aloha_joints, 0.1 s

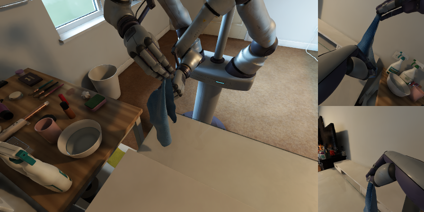R joints -15 38 59 46 49 -35, 622 16 1125, -7 71 -70, 81 45 38, 0, tips 15 45 136, 22 52 137, 6 53 139, -12 52 134. L joints -44 52 111 52 -67 35, 564 -79 941, 73 -57 -39, -66 -74 -15, 0, tips 16 -44 137, 23 -55 138, 5 -52 138, -12 -52 134. Camera 924 191 1358, -56 -40 -73, -54 84 -5
[-0.764, 0.914, 1.940, 0.901, -1.175, 0.617, 0.00, 0.016, -0.044, 0.137, 0.023, -0.055, 0.138, 0.005, -0.052, 0.138, -0.012, -0.052, 0.134, -0.254, 0.670, 1.028, 0.806, 0.850, -0.606, 0.00, 0.015, 0.045, 0.136, 0.022, 0.052, 0.137, 0.006, 0.053, 0.139, -0.012, 0.052, 0.134]

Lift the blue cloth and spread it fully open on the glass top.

[-0.712, 0.777, 2.131, 0.663, -1.059, 0.721, 0.00, 0.020, -0.076, 0.123, 0.021, -0.036, 0.130, 0.005, -0.043, 0.133, -0.012, -0.053, 0.134, -0.233, 0.623, 1.162, 0.953, 0.705, -0.542, 0.00, 0.020, 0.074, 0.123, 0.021, 0.035, 0.129, 0.005, 0.043, 0.133, -0.012, 0.053, 0.134]
